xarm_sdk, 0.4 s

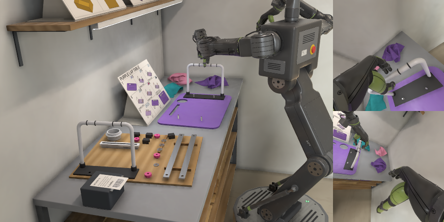R 349 -348 406, 0 0 -100, 100 0 0, 96, tips 15 -12 123, 21 106 124, 4 106 125, -13 107 122, -28 104 102. L 614 -98 215, 0 3 -100, -48 87 3, 32, tips 15 -23 124, 24 -71 125, 6 -70 125, -10 -41 62, -22 -40 55. Base. Camera -743 1547 742, 68 -64 -36, -70 -71 -5
right.set_servo_cartesian([348.5, -348.1, 405.9, -179.9, -0.1, 90.0])
right.set_gripper_position(850)
right.move_thumb(14.9, -12.0, 123.1)
right.move_index(21.1, 105.6, 124.2)
right.move_middle(3.9, 106.3, 125.3)
right.move_ring(-12.5, 106.7, 121.6)
right.move_little(-28.2, 104.4, 102.2)
left.set_servo_cartesian([614.5, -97.8, 215.1, 178.4, 1.2, -151.1])
left.set_gripper_position(285)
left.move_thumb(14.9, -23.3, 124.1)
left.move_index(23.9, -70.6, 125.4)
left.move_middle(6.5, -70.4, 125.4)
left.move_ring(-9.8, -40.7, 62.5)
left.move_little(-21.8, -40.0, 55.4)
base.move(0.0, 0.0, 0.0)

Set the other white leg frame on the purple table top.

right.set_servo_cartesian([348.6, -347.9, 405.9, -179.9, -0.1, 90.0])
left.set_servo_cartesian([614.4, -97.9, 233.5, 178.4, 1.2, -151.1])
left.set_gripper_position(288)
left.move_thumb(15.0, -23.1, 124.1)
left.move_index(23.9, -70.7, 125.4)
left.move_middle(6.4, -70.4, 125.4)
left.move_ring(-9.8, -40.8, 65.4)
left.move_little(-21.8, -39.7, 57.9)
base.move(-0.1, 0.1, 0.0)
